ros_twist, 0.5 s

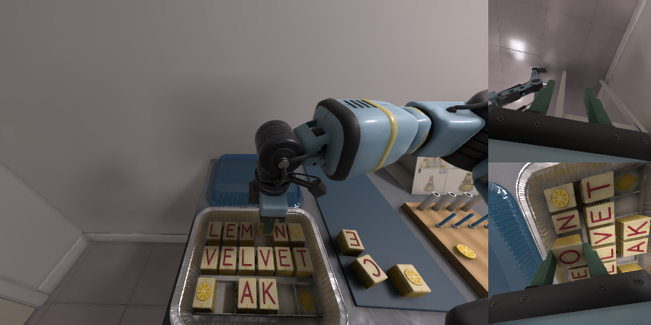R 433 -110 100, 0 0 -100, -98 20 0, 45. L 354 382 159, 1 -1 -100, 98 -19 1, 50. Base. Head -10 38. Camera 220 -15 454, 77 -14 -62, -18 -98 0

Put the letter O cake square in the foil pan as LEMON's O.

right_twist: {linear: {x: -0.005, y: 0.009, z: -0.021}, angular: {x: 0.00, y: 0.00, z: 0.00}}
right_gripper: {position: 0.044}
left_twist: {linear: {x: 0.000, y: 0.000, z: 0.000}, angular: {x: 0.00, y: 0.00, z: 0.00}}
left_gripper: {position: 0.050}
cmd_vel: {linear: {x: 0.000, y: 0.000}, angular: {z: 0.000}}
head: {pan: 0.00, tilt: 0.00}
